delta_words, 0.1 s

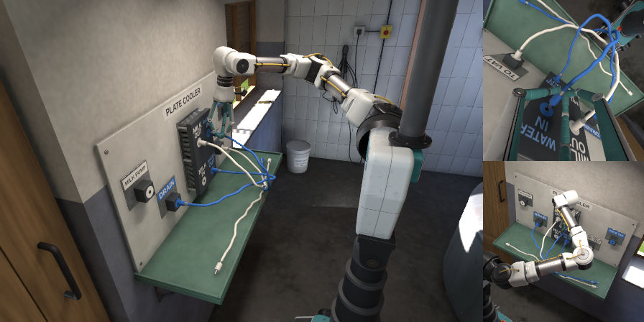R -99 495 1053, -13 99 0, -13 -2 -99, 4, tips 0 -12 198, -1 5 199, -3 7 197. Base. Camera 782, -2 50 86, 100 4 0

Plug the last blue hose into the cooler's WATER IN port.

R left 13 down 2 away 2 tipaway 0 open 70t500542479i453467462m542471470 B500500500
